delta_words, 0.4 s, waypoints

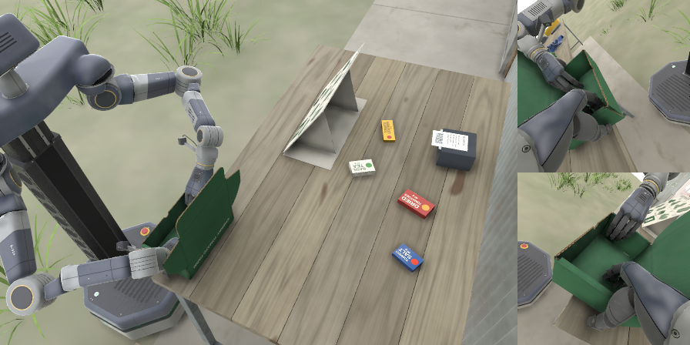R -347 1083 576, -10 100 1, 44 3 90, 80, tips 15 0 125, 21 92 126, 3 98 124, -13 88 122, -27 90 109. L -291 1067 801, 2 100 4, 49 -5 87, 32, tips 15 -39 125, 21 -85 125, 4 -87 125, -12 -82 122, -28 -73 110. Base. Camera 1922, -7 76 64, 100 9 0

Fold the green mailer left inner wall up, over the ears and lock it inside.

R left 2 down 6 near 1 tipnear 1 tipleft 1 close 2t500501500i500500500m501495501r500500500l500500500 L right 2 down 1 away 1 tipnear 14 tipleft 7 close 32t504470484i499518498m500509500r500504499l501491499 B500500500
